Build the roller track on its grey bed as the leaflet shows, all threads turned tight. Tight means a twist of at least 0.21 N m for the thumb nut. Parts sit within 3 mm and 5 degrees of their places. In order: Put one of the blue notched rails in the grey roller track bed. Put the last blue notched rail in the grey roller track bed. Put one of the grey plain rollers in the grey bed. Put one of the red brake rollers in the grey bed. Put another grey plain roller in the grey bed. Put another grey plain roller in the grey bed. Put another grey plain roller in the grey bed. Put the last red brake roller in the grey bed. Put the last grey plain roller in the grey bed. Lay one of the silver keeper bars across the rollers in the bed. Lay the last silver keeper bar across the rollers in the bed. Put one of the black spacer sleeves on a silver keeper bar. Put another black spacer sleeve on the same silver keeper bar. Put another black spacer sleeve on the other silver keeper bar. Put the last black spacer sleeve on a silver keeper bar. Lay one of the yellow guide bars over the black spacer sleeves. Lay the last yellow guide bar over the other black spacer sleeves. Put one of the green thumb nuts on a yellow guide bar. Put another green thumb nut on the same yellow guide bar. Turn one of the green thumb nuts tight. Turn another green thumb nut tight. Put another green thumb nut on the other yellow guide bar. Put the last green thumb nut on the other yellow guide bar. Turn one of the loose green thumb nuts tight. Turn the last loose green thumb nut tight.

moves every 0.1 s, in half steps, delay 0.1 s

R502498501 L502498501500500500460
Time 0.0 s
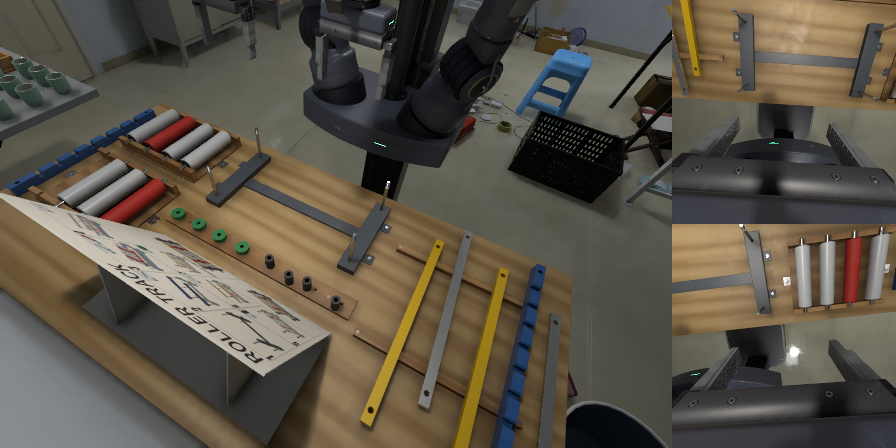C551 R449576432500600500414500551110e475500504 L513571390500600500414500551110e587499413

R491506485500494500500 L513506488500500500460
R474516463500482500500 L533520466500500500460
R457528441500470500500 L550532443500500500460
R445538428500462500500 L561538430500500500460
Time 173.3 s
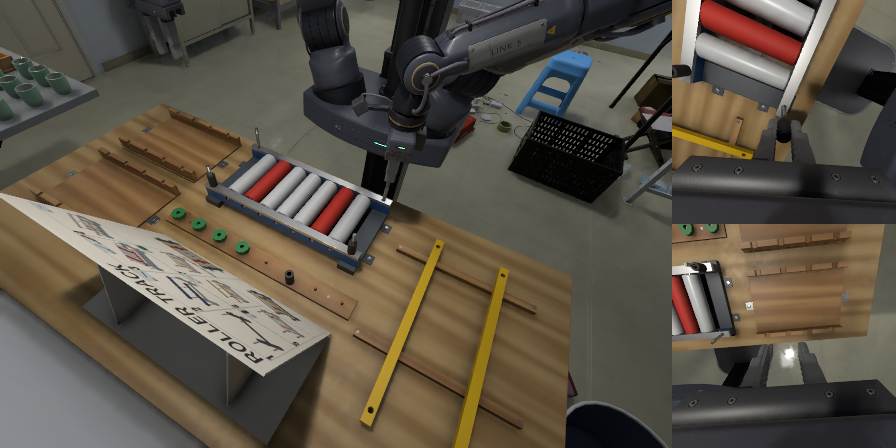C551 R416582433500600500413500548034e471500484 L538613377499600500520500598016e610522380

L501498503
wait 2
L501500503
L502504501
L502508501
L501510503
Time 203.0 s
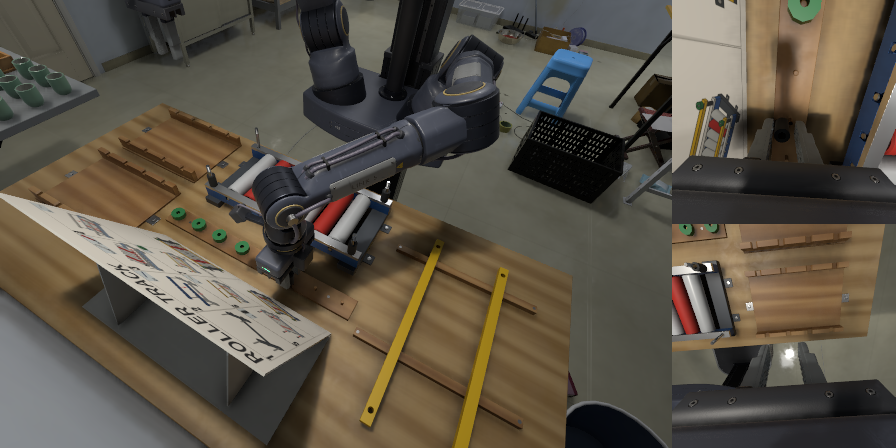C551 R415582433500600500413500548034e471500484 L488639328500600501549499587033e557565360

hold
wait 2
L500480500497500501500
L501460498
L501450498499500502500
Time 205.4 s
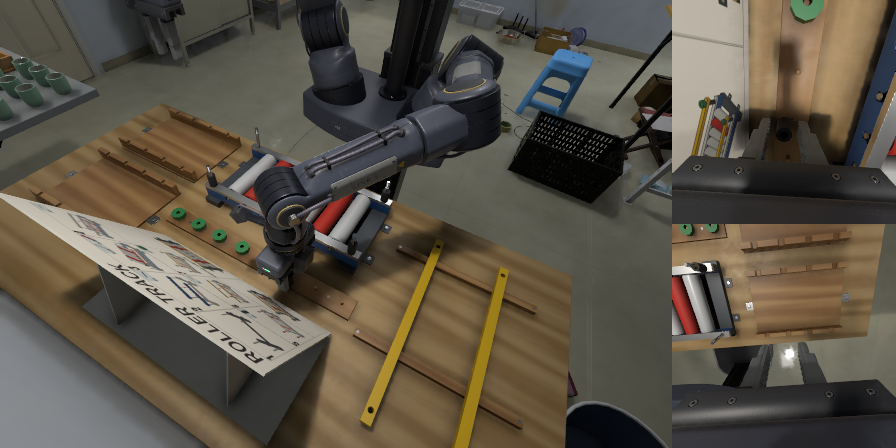C551 R415582433500600500413500548034e471500484 L488639327500600500549500587034e557564361

L501500503500500500500
hold
hold
hold
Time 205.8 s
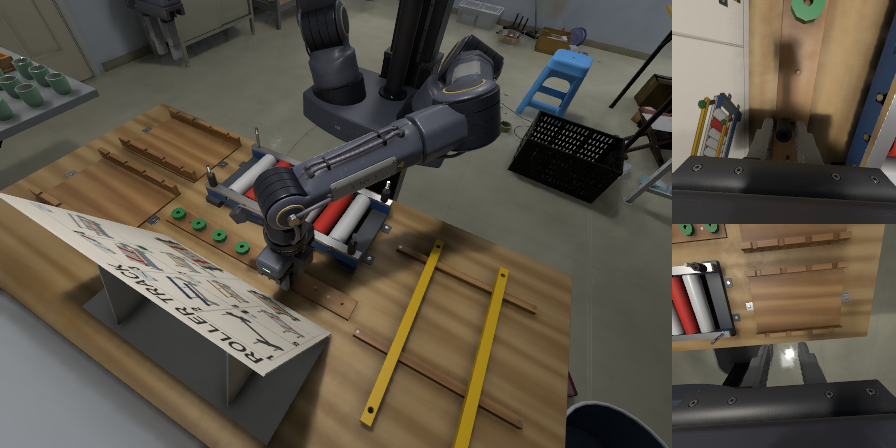C551 R415582433500600500413500548034e471500484 L488640328500600500549500587022e557564361

hold
hold
hold
hold
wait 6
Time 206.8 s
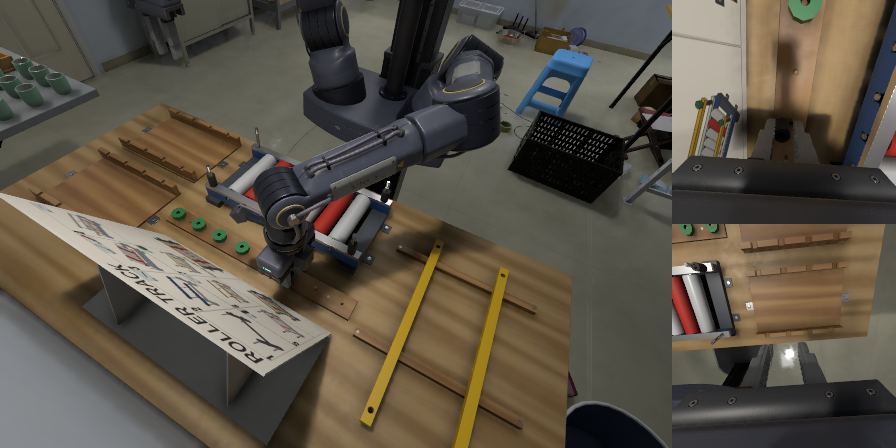C551 R416582433500600500413500548034e471500484 L488640328500600500549500587021e557564361

hold
hold
hold
hold
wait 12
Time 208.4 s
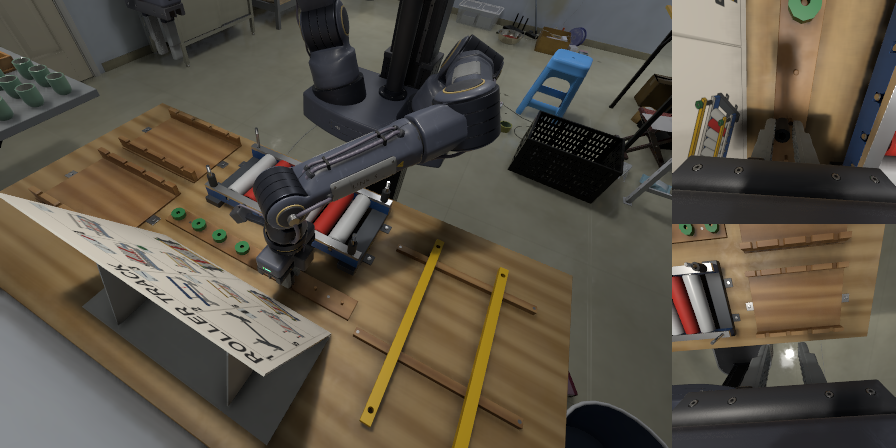C551 R416582433500600500413500548034e471500484 L488640328500600500549500587021e557564361

hold
hold
hold
hold
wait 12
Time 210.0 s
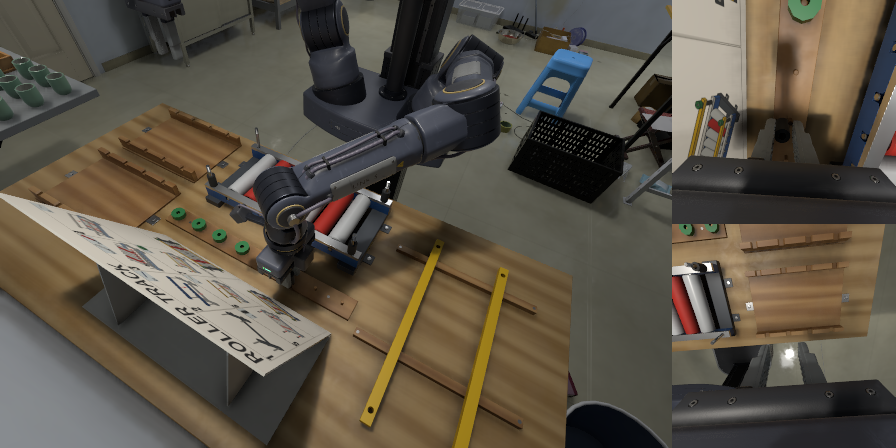C551 R416582433500600500413500548034e471500484 L488640328500600500549499587021e557564361

hold
hold
hold
hold
L495472496e502492501
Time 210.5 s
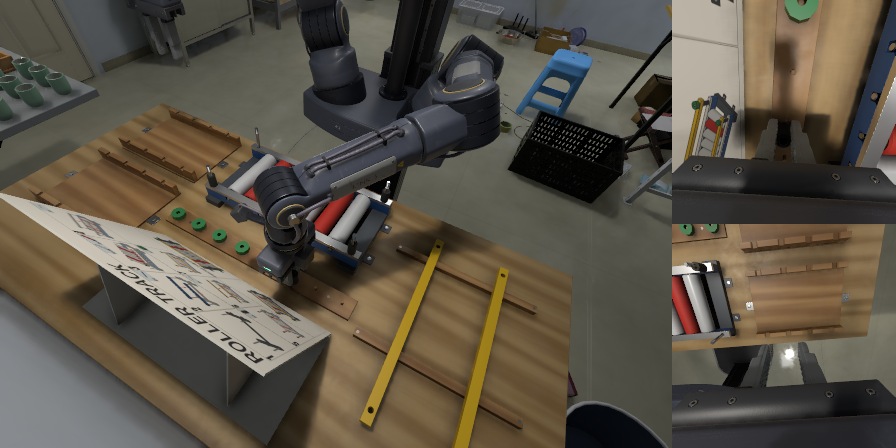C551 R416582433500600500412500548034e471500484 L488640329501600501549499587016e557564361

L492446503e503478503
L484436534e501466507
L474444569
L468454588
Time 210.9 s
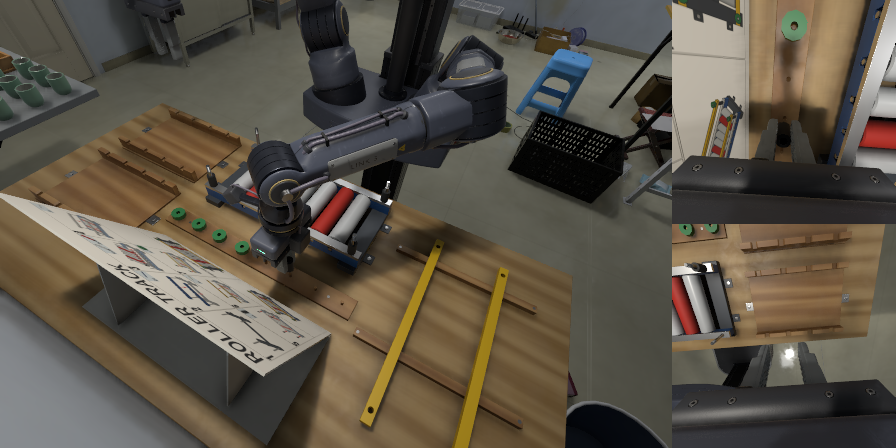C551 R415582433500600500413500548034e471500484 L485630333499600500548501588016e558560361

L468462599
L472468599
L474470600
L473470601e477478519
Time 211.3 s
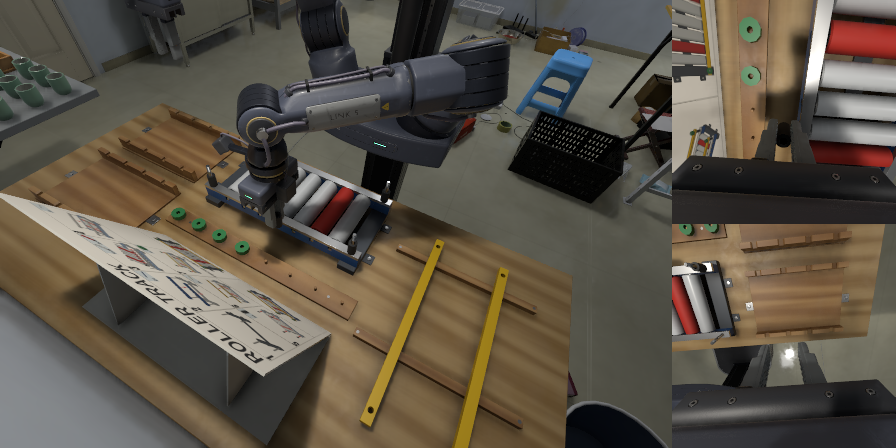C551 R415582433500600500413500548034e471500484 L478622354500600499548501588016e555551365

L471472601
L473472603
L475472602
L475472602
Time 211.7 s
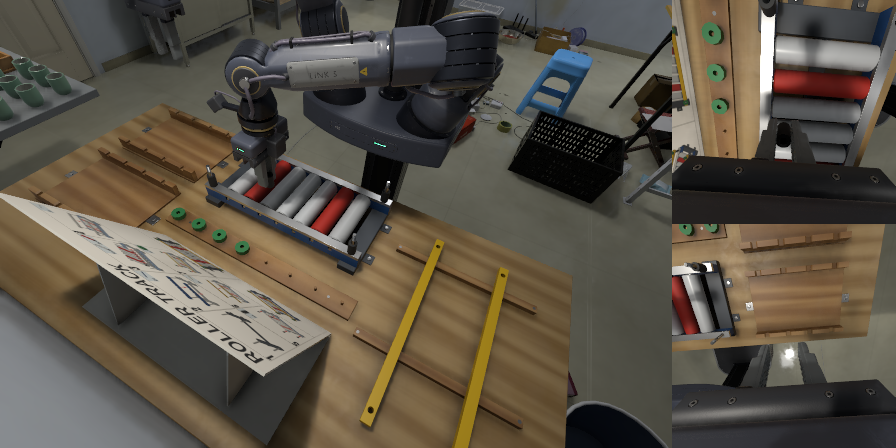C551 R415582433500600500413500548034e471500484 L472616376500600499548501588016e550546370

L473474601e460486533
L473474603e457490536
L474476604500500500500e455490540
L475476602e454490544
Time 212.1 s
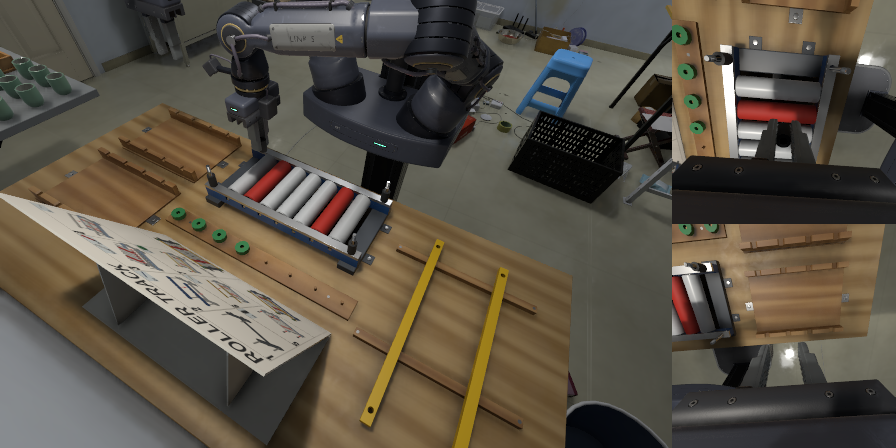C551 R415582433500600500413500548034e471500484 L466611398500600500548501588016e542541378

L474480600
L479492582
L485506559
L493520532
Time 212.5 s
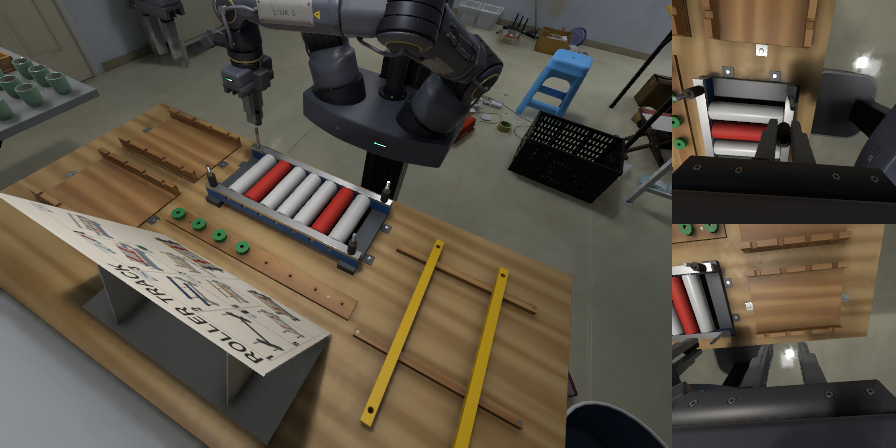C551 R415582433500600500413500548034e471500484 L460608418500600499548501587016e533539387

L500528511
L504520502
L502506501
hold
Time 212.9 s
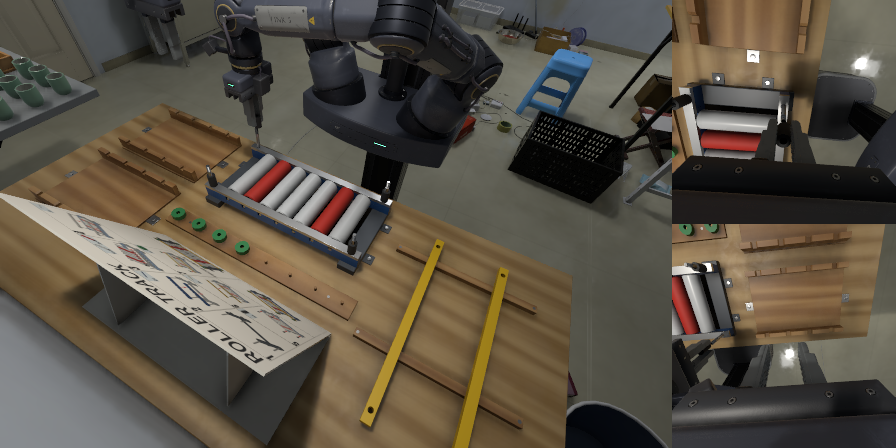C551 R415582433500600500412500548034e471500484 L460613420500600500548500588016e530541389

hold
L500484500
L499472502501500503500
L498486504503500503500
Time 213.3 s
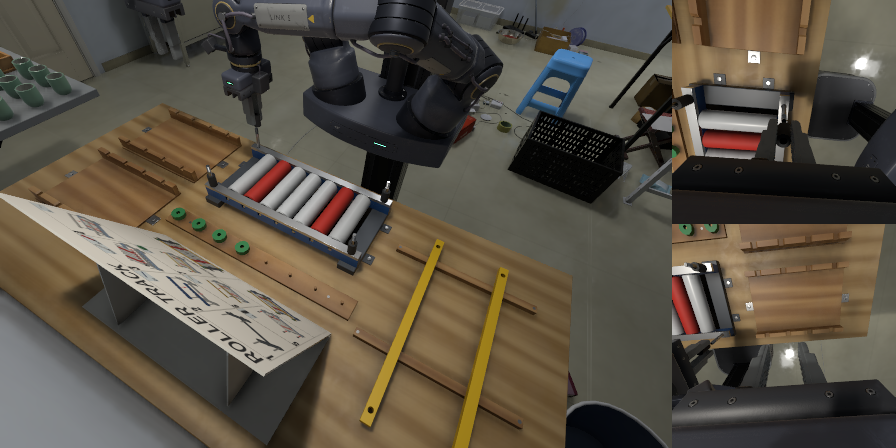C551 R415582433500600500413500548034e471500484 L459611420500600500548500588016e530541389

L499510502
L500514500
L502504501499500502500
hold
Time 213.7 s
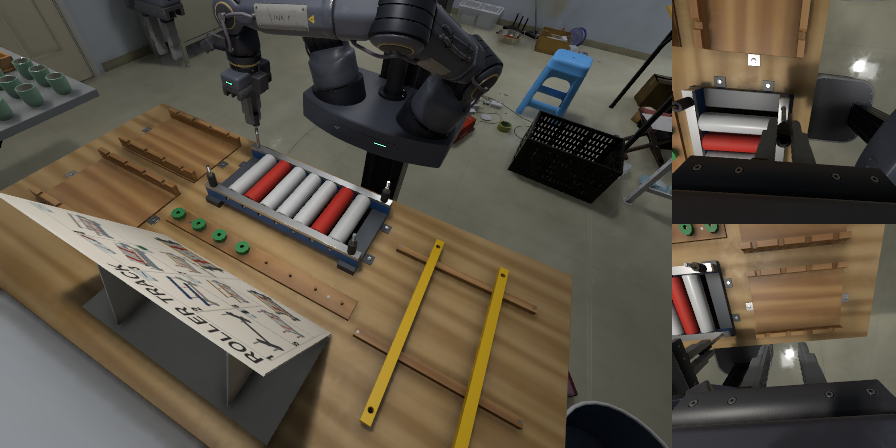C551 R415582433500600500413500548034e471500484 L458611421498600501548500588016e530541389

hold
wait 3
L502500501
L502504501
L502508501
